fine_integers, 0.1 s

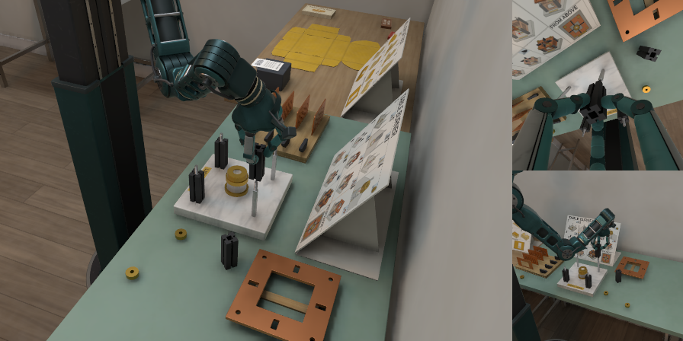R 441 -219 225, 0 16 -99, -86 -50 -8, 22, tips 0 -22 151, 13 7 150, -19 11 151. Base. Camera 659 -936 768, -23 75 -62, 94 33 5
44122,-21880,22473,-26034,14941,1251,2239,0,-2192,15121,1251,722,14992,-1916,1106,15139,0,0,0

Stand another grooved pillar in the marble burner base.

44110,-21756,21863,-26085,14966,1217,736,-100,-293,14174,950,422,14893,-19,-1092,13640,12,0,0
